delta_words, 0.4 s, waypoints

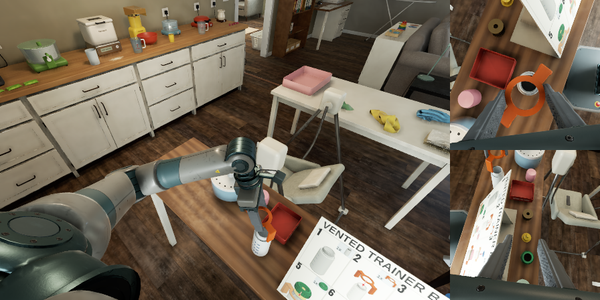R 488 467 191, -35 83 43, 70 -7 71, 48. L 110 610 357, 28 96 -7, -26 0 -97, 69. Base. Camera 808, 0 68 74, 100 0 0

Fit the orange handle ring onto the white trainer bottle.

R right 79 down 89 near 34 tipnear 8 cw 7 tipright 3 L right 22 down 8 near 14 tipaway 0 close 9 B500500500
